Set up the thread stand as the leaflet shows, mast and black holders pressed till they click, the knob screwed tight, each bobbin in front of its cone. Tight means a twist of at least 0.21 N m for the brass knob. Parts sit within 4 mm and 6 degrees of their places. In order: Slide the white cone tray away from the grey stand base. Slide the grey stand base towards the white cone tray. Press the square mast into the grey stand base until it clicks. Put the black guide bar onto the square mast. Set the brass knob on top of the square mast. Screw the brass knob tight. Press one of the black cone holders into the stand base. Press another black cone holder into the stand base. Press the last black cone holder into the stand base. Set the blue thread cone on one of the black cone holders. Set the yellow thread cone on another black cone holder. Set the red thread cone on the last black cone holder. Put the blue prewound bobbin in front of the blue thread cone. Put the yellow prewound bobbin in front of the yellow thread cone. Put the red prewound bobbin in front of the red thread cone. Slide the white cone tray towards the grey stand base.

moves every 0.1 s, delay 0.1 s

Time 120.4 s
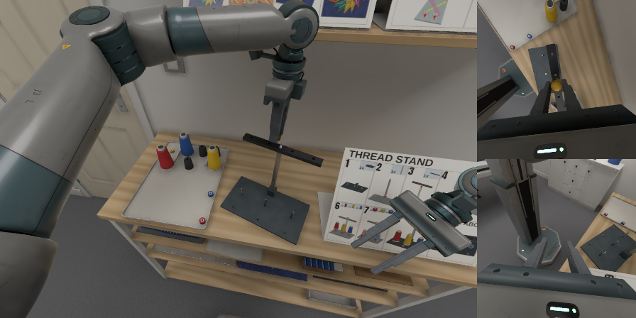C545 R572623292428564473465500594049e665554244 L527590363500600500549500587029e443527346 E506545

L512501491
L511501493
L506505495
L502509497
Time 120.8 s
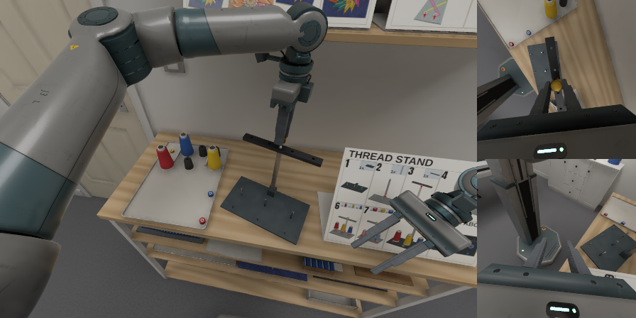C545 R571623292428564473465500594049e665554244 L530591361500600500549500587029e446527346 E506545

L499511498
L498509499
L499506499
hold
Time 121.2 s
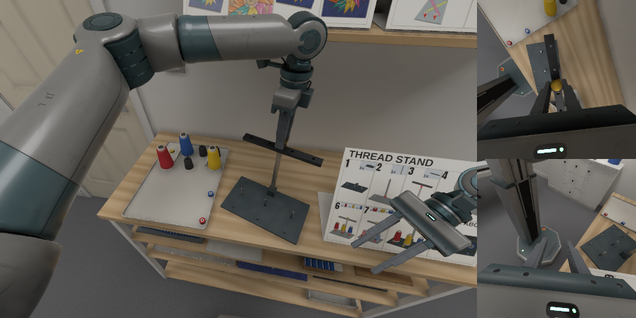C545 R571623292428564473465500594049e665554244 L531594361500600500549500587029e447529346 E506545

hold
hold
hold
L498501499
L499503499500504500500e503501500
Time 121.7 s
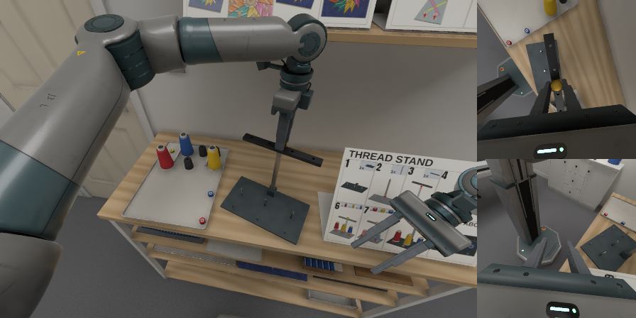C545 R571623292428564473465500594049e665554244 L531595361500600500549500587029e447529347 E506545

L499503499500522500500e502502500
L499501499500542500500
L499501499500559500500
L499501499500566500500
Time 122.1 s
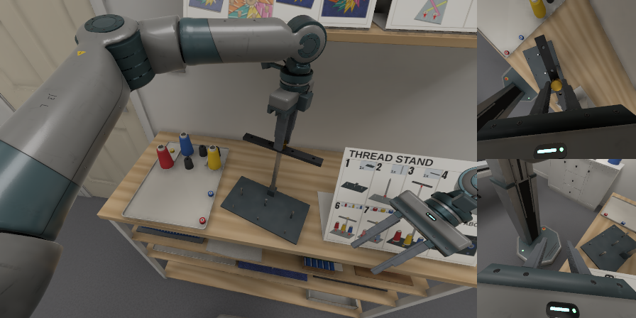C545 R572623293428564473465500594049e665554244 L531595361500600500570500571029e447529347 E506545

L499501499500569500500
L499501499500570500500e502511502
L499501499500570500500
L499501499500570500500
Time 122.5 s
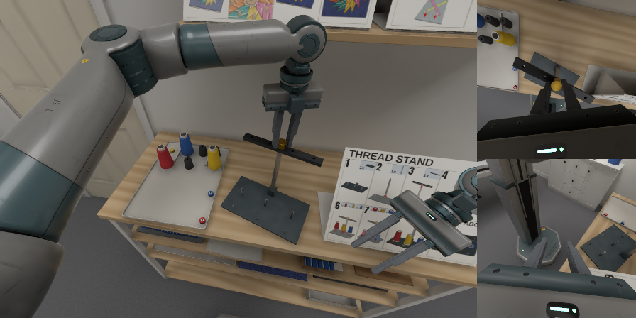C545 R572623293428564473465500594049e666554244 L531595361500600500599500513029e447533347 E506545

L499501499500570500500
L499501499500571500500e501508501
L499501499500571500500
L499501499500571500500
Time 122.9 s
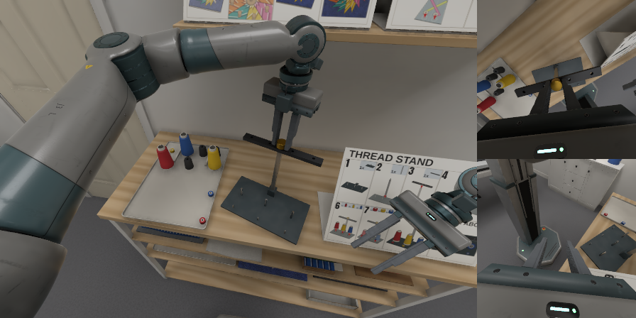C545 R572623293428564473465500594049e666554244 L531595361500600500580500440029e447536348 E506545

L499501499500570500500
L499501499500570500500e503508501
L500501499500570500500
L500501499500571500500
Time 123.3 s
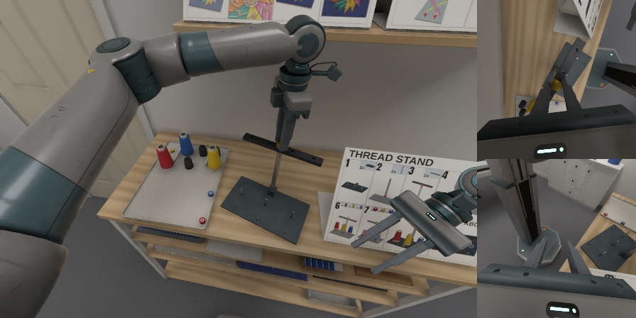C545 R572623293428564473465500594049e666554244 L531595361500600500505500400029e447538348 E506545

L500501499500571500500
L500501499500571500500e504507501
L500501499500570500500
L500501499500570500500
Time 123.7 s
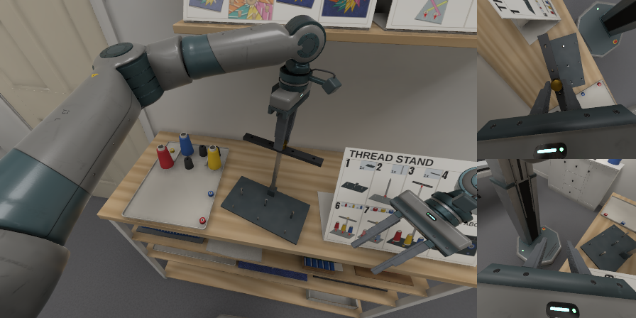C545 R572623293428564473465500594049e666554244 L531595361500600500440500420029e448540348 E506545

L500501499500570500500
L500501499500571500500e502505500
L500501499500571500500
L500501499500571500500
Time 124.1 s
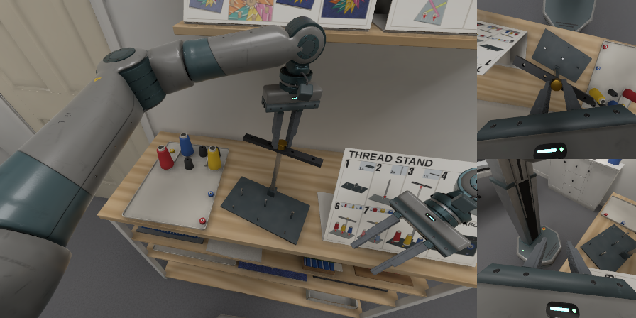C545 R572623293428564473465500594049e666554244 L531596361500600500400500494029e448542349 E506545

L500501499500570500500
L499501499500570500500e501503500
L499501499500570500500
L499501499500567500500
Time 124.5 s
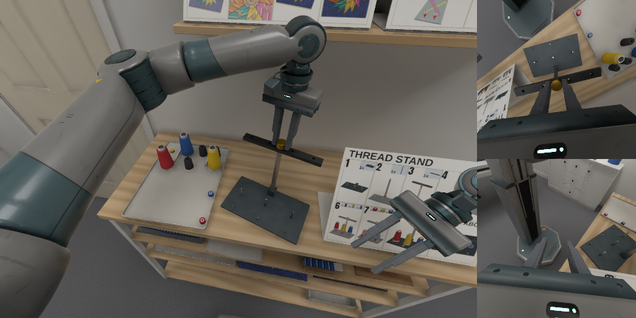C545 R572623293428564473465500594049e666554244 L531595361500600500425500566029e448543349 E506545

L499501499500549500500
L499501499500528500500
hold
hold
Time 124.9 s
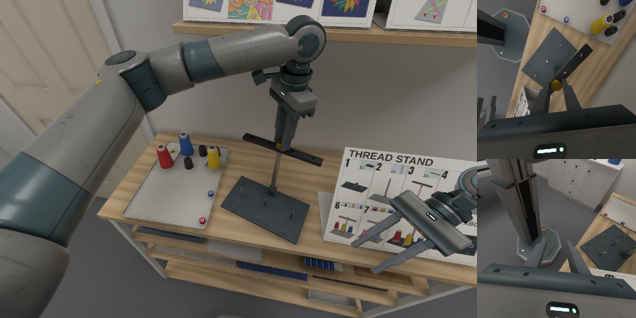C545 R572623293428564473465500594049e665554244 L531595361500600500467500594029e448543349 E506545

hold
hold
L499501499500500500510
L499501499500500500509
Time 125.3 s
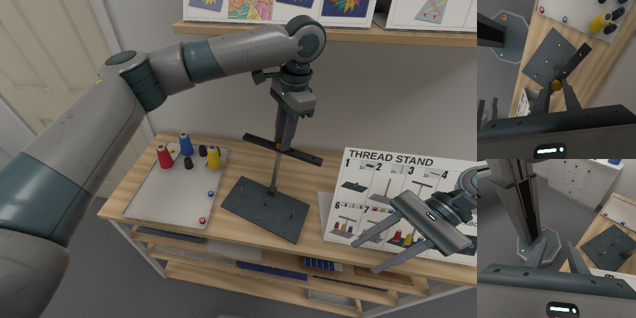C545 R572623293428564473465500594049e665554244 L531595361500600500468500595030e448543349 E506545

hold
hold
L499498498500488500500
L499498498500466500500
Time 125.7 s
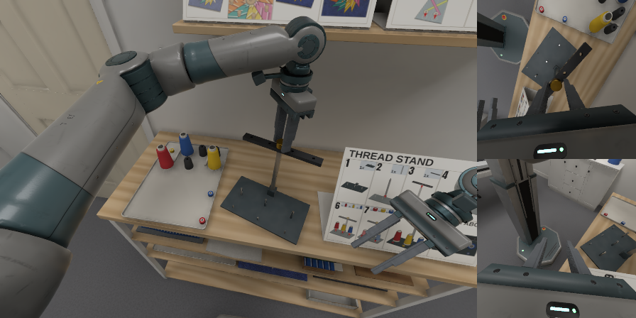C545 R571623292428564473465500594049e665554244 L531596361500600500468500595038e448544349 E506545

L499499499500445500500e503498500
L499499499500433500500
L499499499500428500500
L498499499500427500500e500494499
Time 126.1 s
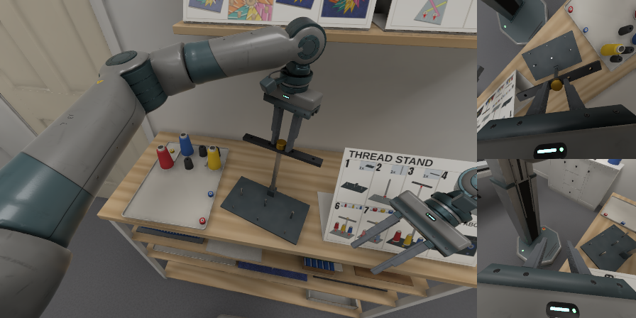C545 R571623293428564473465500594049e665554244 L531596361500600500422500562038e448544349 E506545

L498499499500426500500
L498499499501426500500
L499499499501426500500
L499499498500426500500
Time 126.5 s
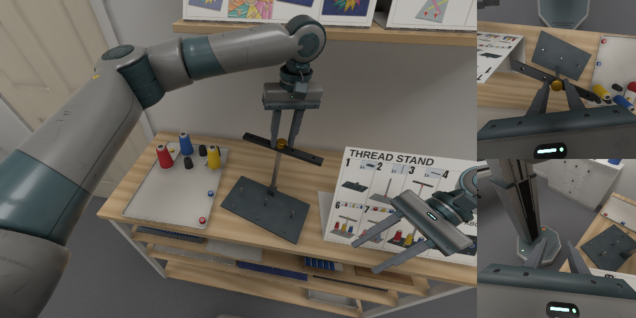C545 R571622293428564473465500594049e665554243 L531595361500600500400500495038e448541348 E506545

L499499499500426500500e503497500
L499499499500426500500
L498499499500426500500e500492499
L498500499500426500500
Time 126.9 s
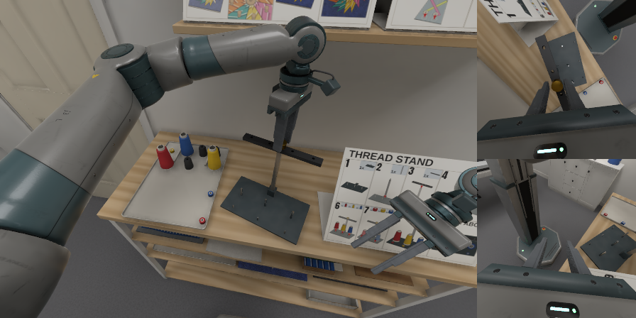C545 R571623292428564473465500594049e665554244 L531596361500600500444500417038e448541348 E506545

L498499499500426500500
L499498499500426500500
L499499499500426500500e501493499
L499499499500426500500
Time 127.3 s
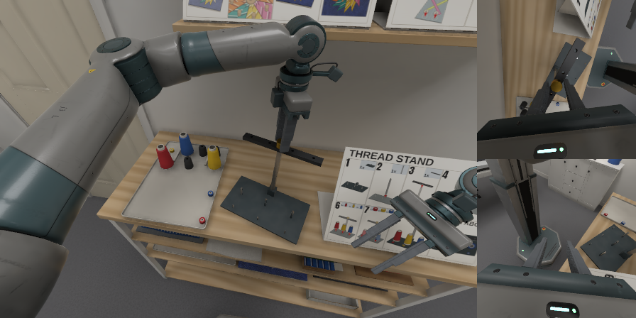C545 R571623293428564473465500594049e665554244 L531595361500600500512500401038e447538348 E506545

L499499499500426500500
L499499499500426500500
L498499499500426500500e502494499
L498499499500426500500
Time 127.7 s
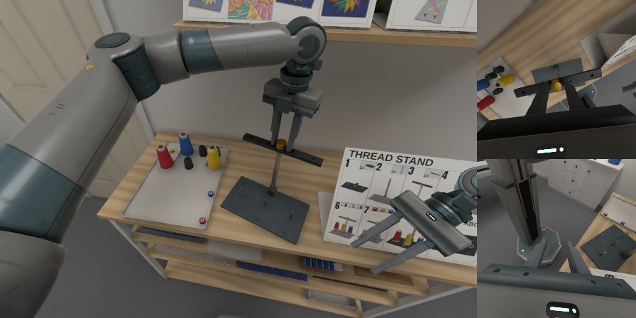C545 R571623293428564473465500594049e665554244 L531596361500600500587500450038e447536348 E506545

L498499499500426500500
L499499498500426499500e500490498
L499499498500426500500
L499499499500426500500
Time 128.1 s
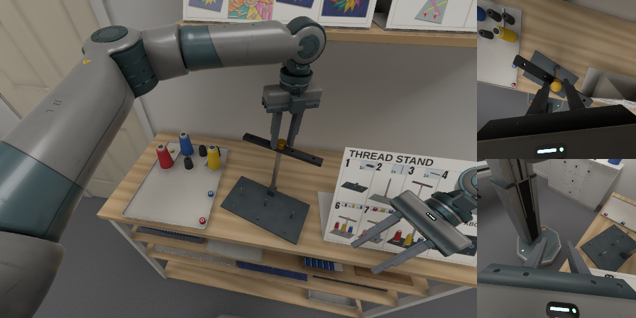C545 R571623293428564473465500594049e665554244 L531596361500600500596500530038e447533347 E506545

L499499499500426500500
L499499499501426500500
L498498499501439500500e501491498
L498499499500461500500
